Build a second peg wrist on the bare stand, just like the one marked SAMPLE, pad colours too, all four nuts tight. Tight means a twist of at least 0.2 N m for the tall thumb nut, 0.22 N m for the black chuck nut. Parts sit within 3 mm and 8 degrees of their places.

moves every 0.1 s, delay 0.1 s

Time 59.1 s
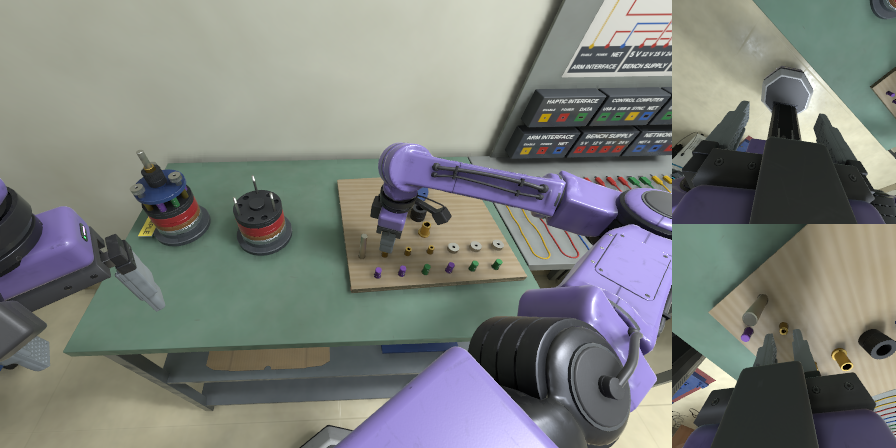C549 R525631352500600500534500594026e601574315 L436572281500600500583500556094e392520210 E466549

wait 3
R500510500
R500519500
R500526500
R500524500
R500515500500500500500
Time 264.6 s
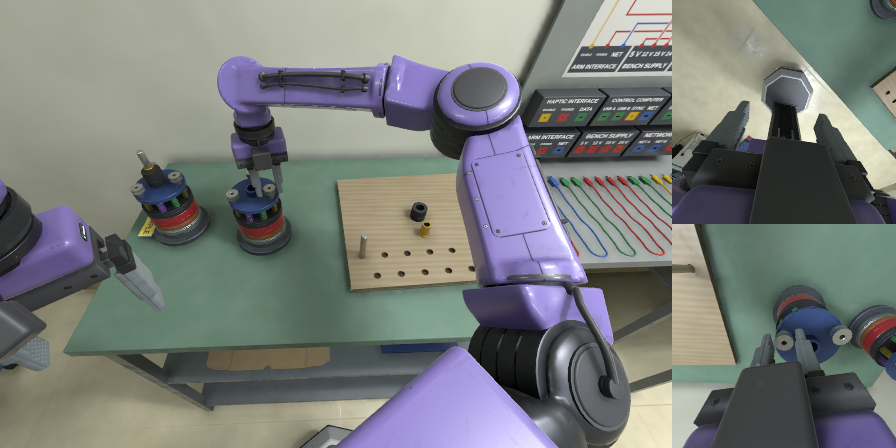C549 R461604368500600500407500463032e538544336 L436572281500600500583500556094e392520209 E466549

R500500499500429500500
R500500500500440500500e502517506
R500500500500454500500
R500500500500473500500
hold
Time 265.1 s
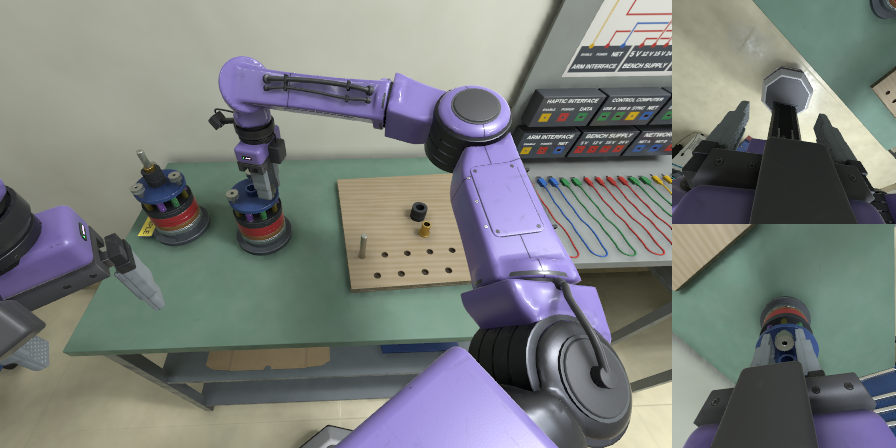C549 R461604368500600500480500402032e540552339 L436571281500600500583500556094e392520210 E466549

hold
hold
R500500500500513500481
R500500500500527500500
R500500500500546500500
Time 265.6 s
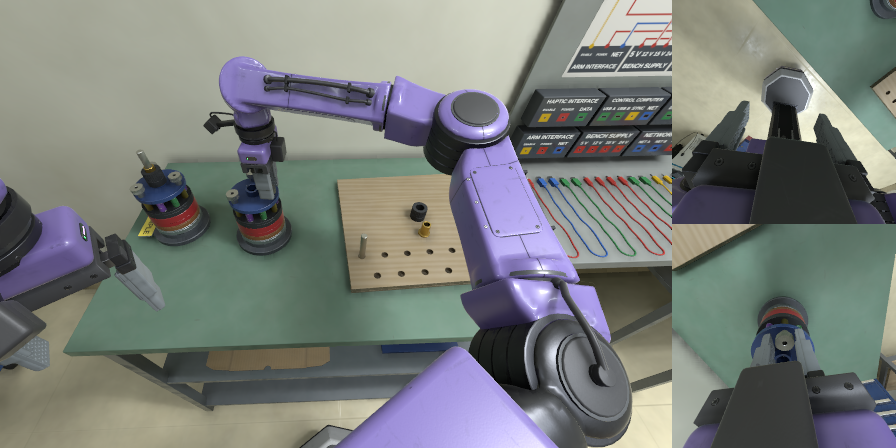C549 R461604368500600500488500401024e540552339 L436572281500600500583500556094e392520210 E466549

R500500500500559500500e498486495
R500500500500568500500
R500500500500570500500
R500500500500571500500e496481492
R500500500500571500500
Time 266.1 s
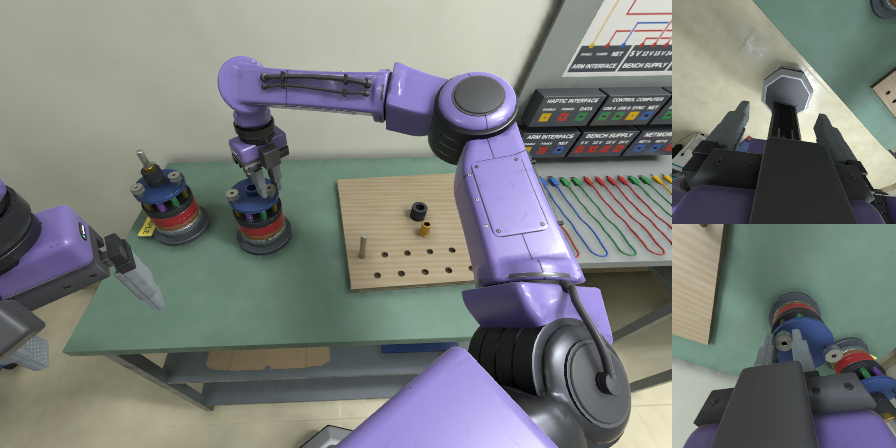C549 R461604368500600500417500445024e539545337 L436571281500600500583500556094e392520210 E466549

R500500500500571500500
R500500500500571500500e494482490
R500500500500571500500
R500500500500571500500
R500500500500571500500e490482488
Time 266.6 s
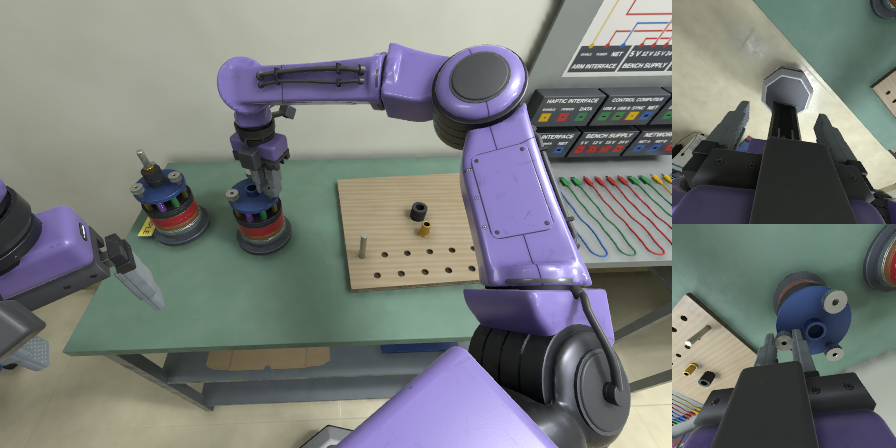C549 R461604368500600500407500538024e536537333 L436571281500600500583500556094e392520210 E466549

R499500500500571499500
R499499500500571499500
R499499500500571500500e486483485
R499499500501571500500
R499499500501571500500
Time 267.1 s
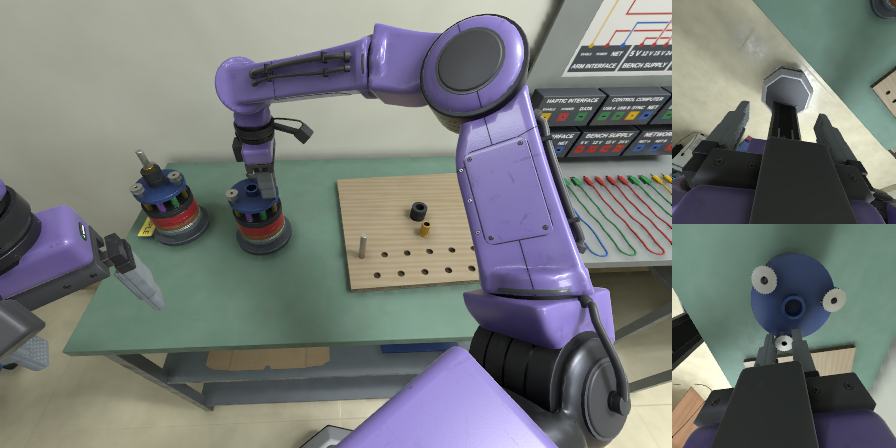C549 R461604368500600500490500600024e531529327 L436571281500600500583500556094e392520210 E466549

R499499500501571500500e484485483
R499499500500571500500
R499499501500571500500
R499499501500571500500
R499499501501571500500
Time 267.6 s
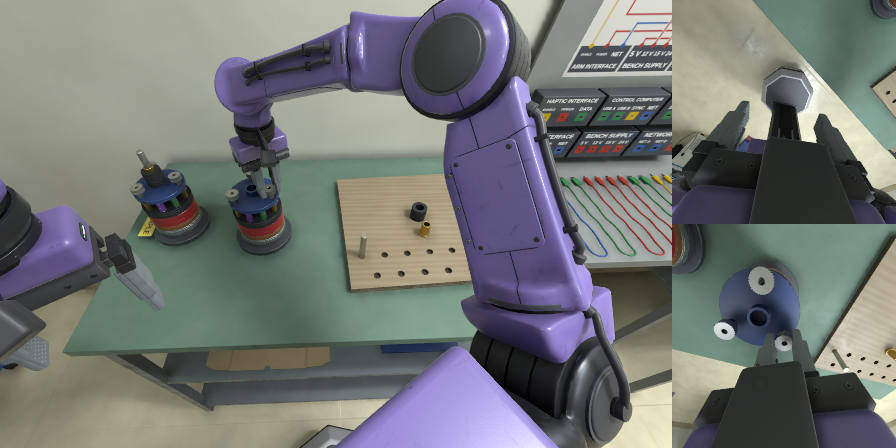C549 R461604368500600500589500546024e524523319 L436571281500600500583500556094e392520210 E466549

R499499501501571500500
R499499501501571500500e480494481
R499499501501569500500
R499499501501559500500
R500499500501544500500
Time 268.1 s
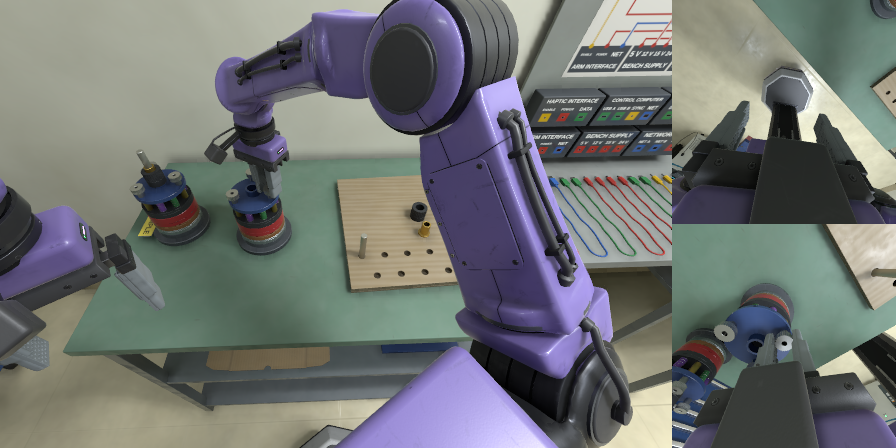C549 R461604368500600500588500452024e515520311 L436571281500600500583500556094e392520210 E466549

R500499500500519500500
R500499500500494500510
R500499500500466500508
R500499500500444500500
R500501500500432499500e521504520
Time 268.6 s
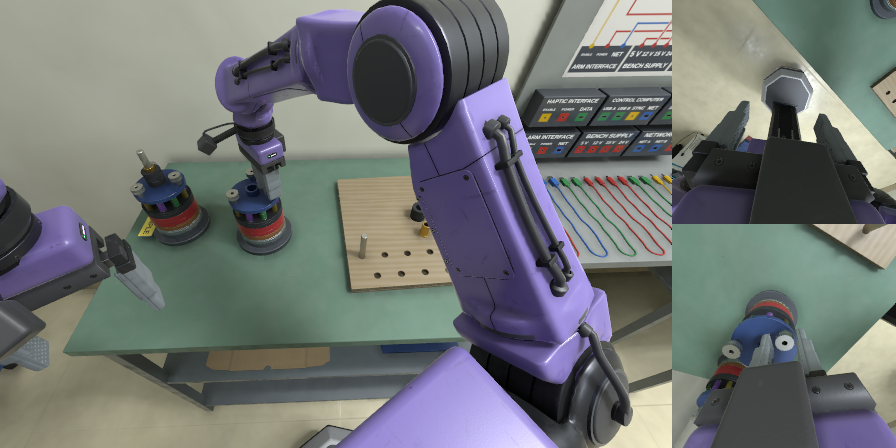C549 R461604368500600500567500426032e513519309 L436571281500600500583500556094e392520210 E466549

R500501500500428500500
R500500501500427500500
R500500500500427500500
R500500500500427500500
R500500499500428500500
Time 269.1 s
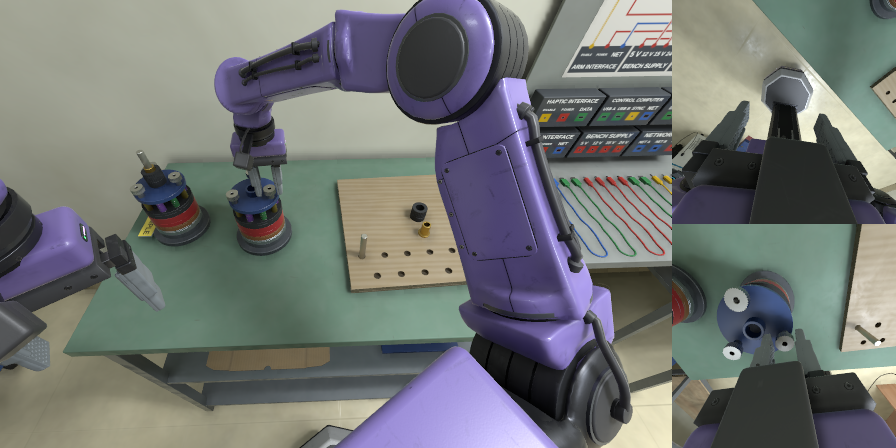C549 R461604368500600500599500513032e522522317 L436572281500600500583500556094e392520209 E466549

R501500500500427499500e519515520
R500500500500427499500
R500500500500427500500
R500500500500428500500
R500500500500428500500e515519517
